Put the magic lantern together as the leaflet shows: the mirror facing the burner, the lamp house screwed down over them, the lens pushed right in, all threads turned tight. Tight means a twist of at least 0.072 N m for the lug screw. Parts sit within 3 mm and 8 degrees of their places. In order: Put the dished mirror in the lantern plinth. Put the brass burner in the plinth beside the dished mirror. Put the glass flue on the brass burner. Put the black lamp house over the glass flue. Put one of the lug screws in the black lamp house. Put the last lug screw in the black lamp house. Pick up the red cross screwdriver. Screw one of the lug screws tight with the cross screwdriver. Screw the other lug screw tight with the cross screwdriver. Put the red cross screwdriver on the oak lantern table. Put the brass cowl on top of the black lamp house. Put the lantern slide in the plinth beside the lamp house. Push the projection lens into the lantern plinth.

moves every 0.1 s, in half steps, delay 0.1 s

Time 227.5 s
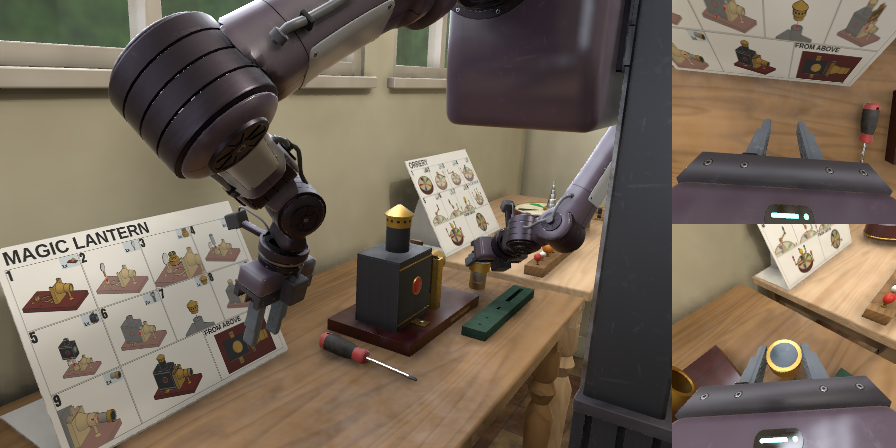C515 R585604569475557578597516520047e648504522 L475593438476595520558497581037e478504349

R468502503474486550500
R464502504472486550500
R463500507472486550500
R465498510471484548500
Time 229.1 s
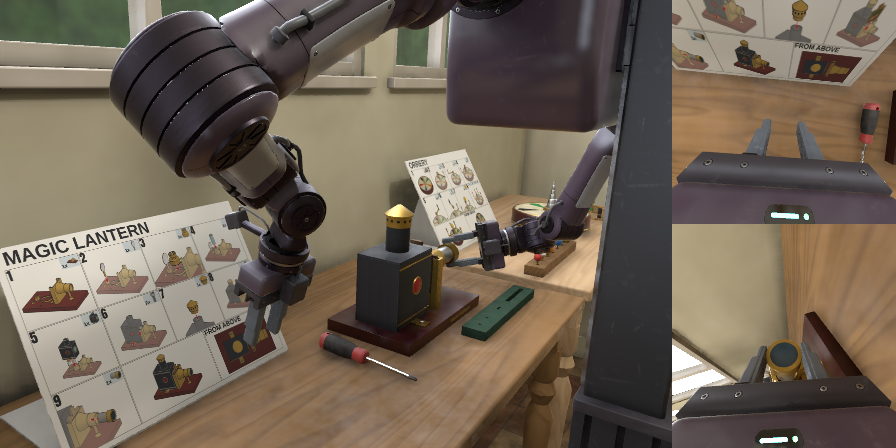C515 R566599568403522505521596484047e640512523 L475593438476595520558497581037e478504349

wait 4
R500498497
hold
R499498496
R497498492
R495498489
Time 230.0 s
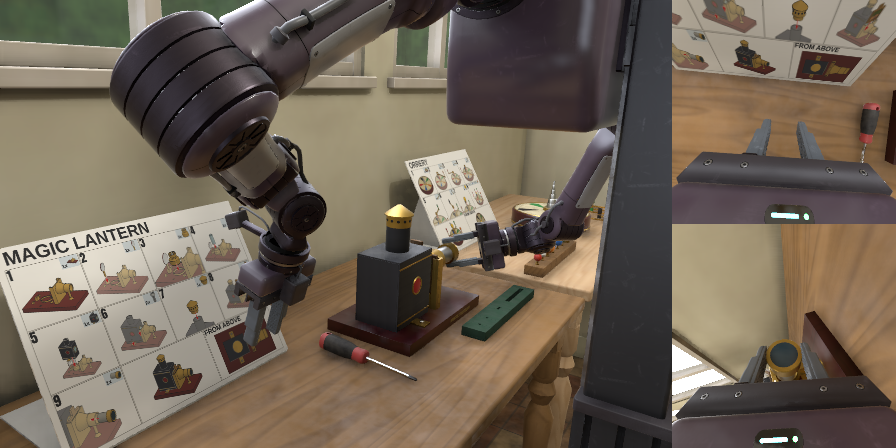C515 R565600568403522505521596484047e640512523 L475593438476595520558497581037e478504349

R493498490
R495498489
R496496491
R497496492
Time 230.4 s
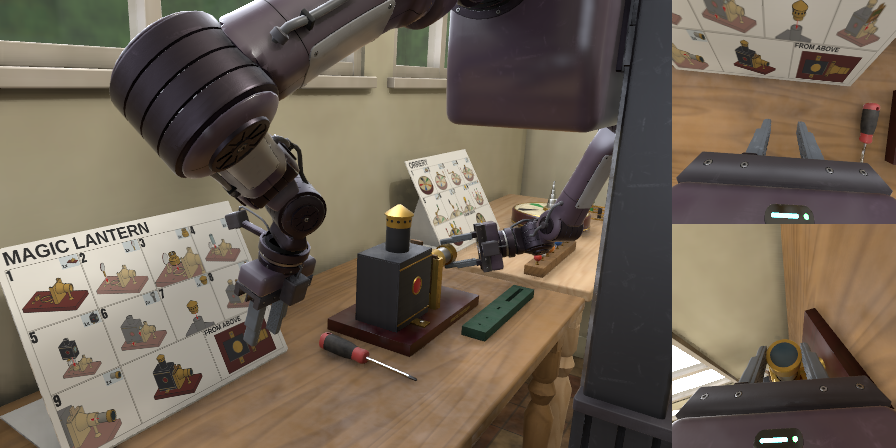C515 R564600566403522505521597484047e640512523 L475593438476595520558497581037e478504349

hold
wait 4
R499498498
hold
hold
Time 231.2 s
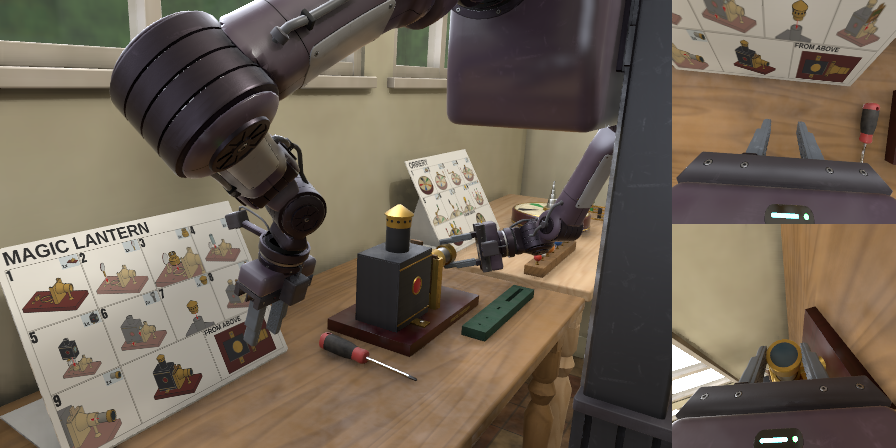C515 R564599566403522504521597484047e640512523 L476593438476595520558497581037e478504349

R493498490
R487496482
R483496476503500500500
R479498471
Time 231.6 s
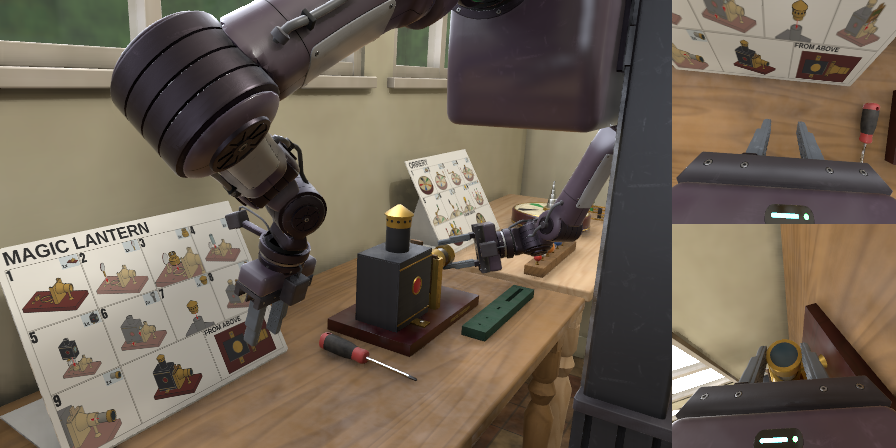C515 R562599564403522505521597485047e641511523 L476593438476595520558497581037e478504349

R480498472500500500500
R484498477
R488498484
R492498489
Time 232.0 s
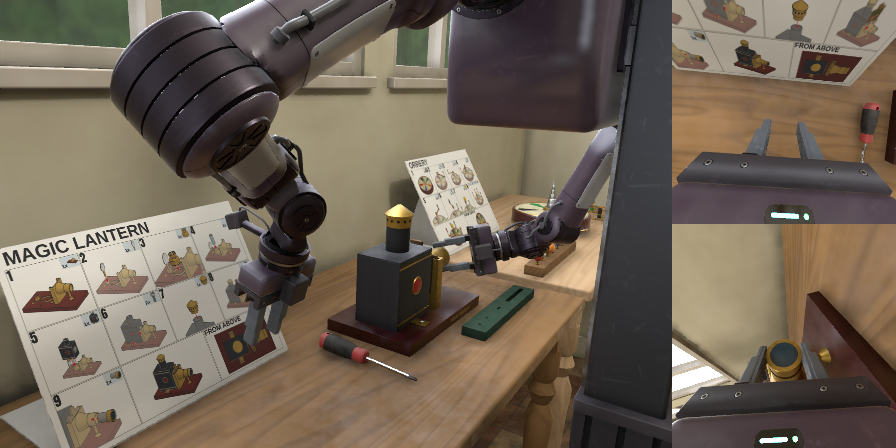C515 R558599558403522504521597485047e642511523 L475593438476595520558497581037e478504349

R494498492
hold
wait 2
R495498493500500500515
hold
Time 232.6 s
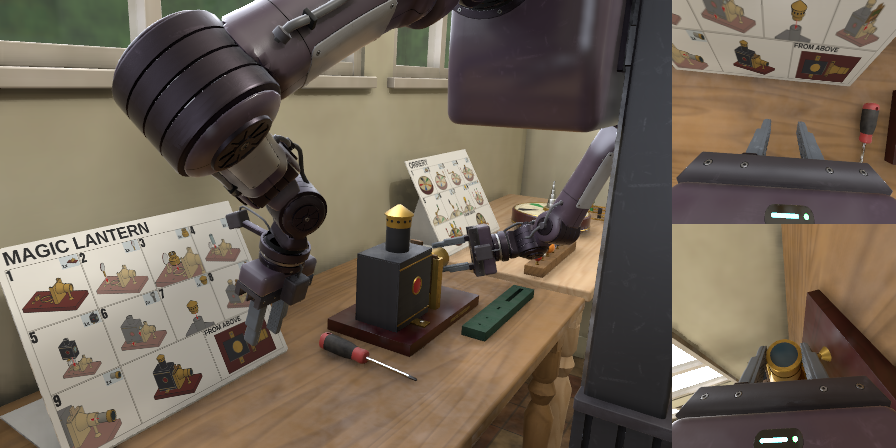C515 R558599558403522505521597485047e642511523 L476593438476595520558497581037e478504349

hold
hold
hold
hold
R505498497
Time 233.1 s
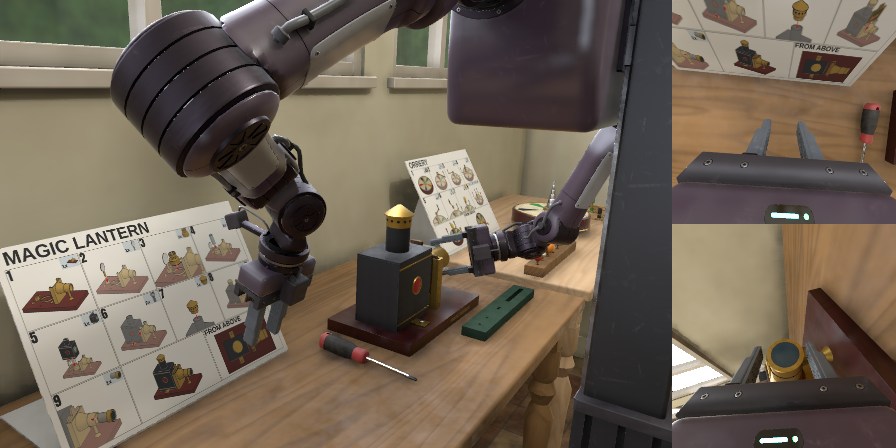C515 R557599557403522505521597485062e642511523 L475593438476595520558497581037e478504349

R519496496
R535492497
R549486497
R555478495
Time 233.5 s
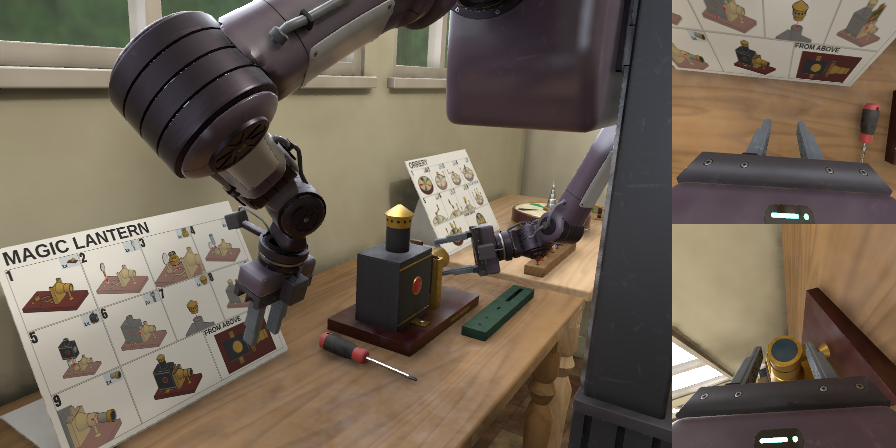C515 R561598557403522505521597485062e643509522 L475593438476595520558497581037e478504349

R541462495
R525450497
R513450498
R503456498
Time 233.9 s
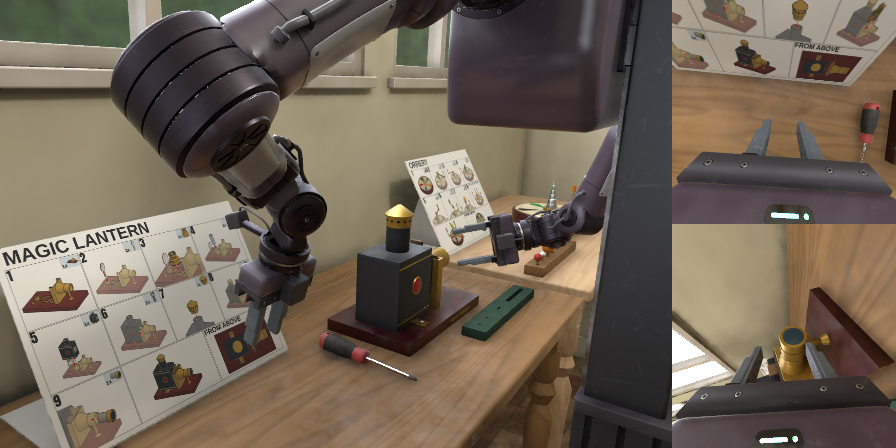C515 R571590557403523505522596485062e649499524 L476593438476595520558497581037e478504349

R499468498
R500480497
hold
R500496497
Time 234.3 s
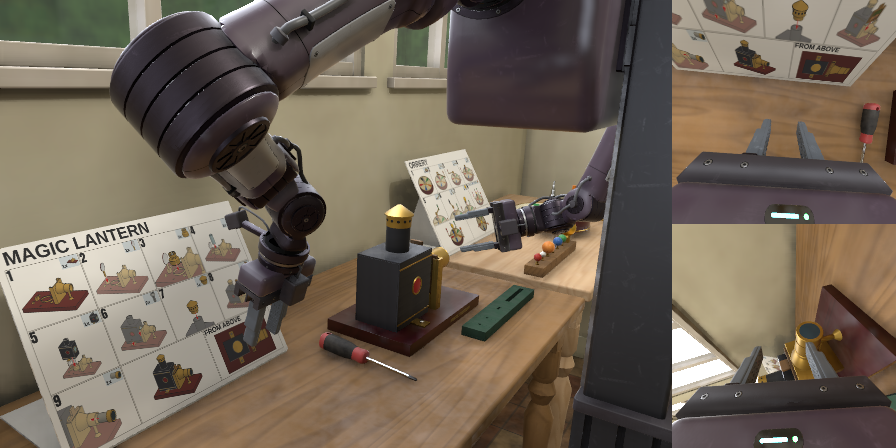C515 R570584557403522505522596485062e650494526 L475593438476595520558497581037e478504349

hold
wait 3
L499500498
hold
hold
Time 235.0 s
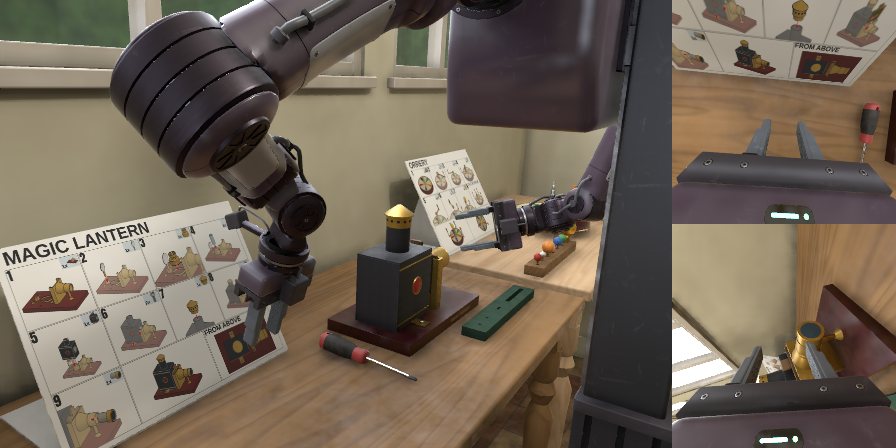C515 R570584557403522505521597485062e650494526 L475593438476595520558497581037e478504349

hold
hold
hold
hold
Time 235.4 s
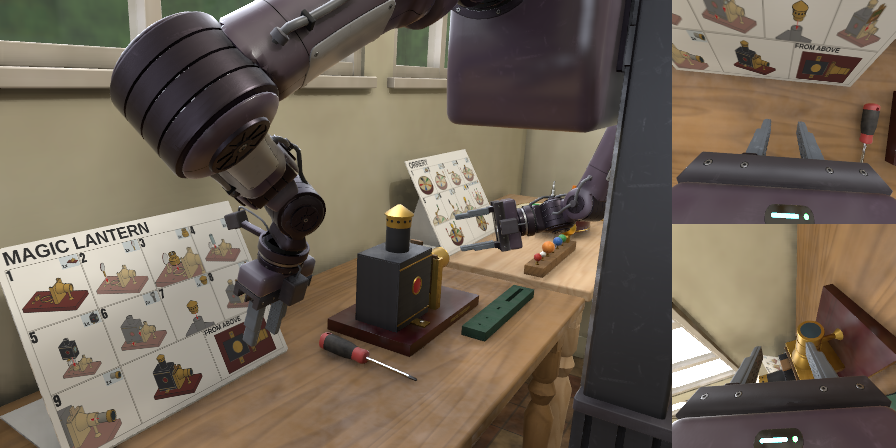C515 R570584557403522505521597485062e650494525 L475593438476595520558497581037e478504349

hold
hold
hold
hold
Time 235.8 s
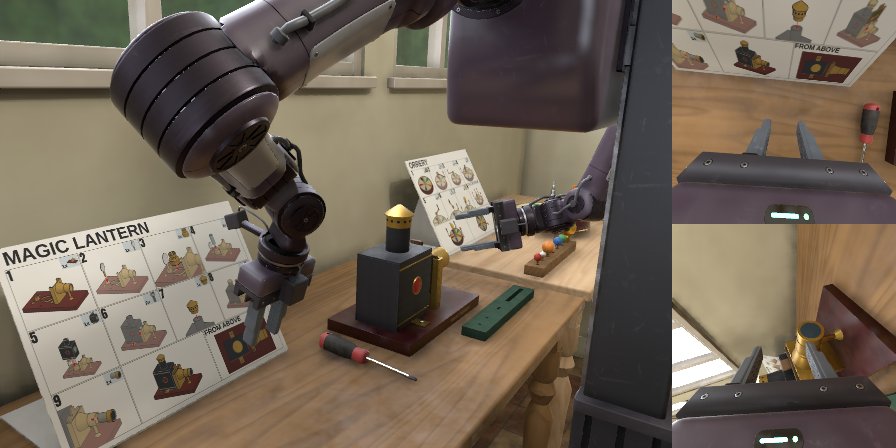C515 R570584557403522505521597485062e650494525 L475593438476595520558497581037e478504349

done
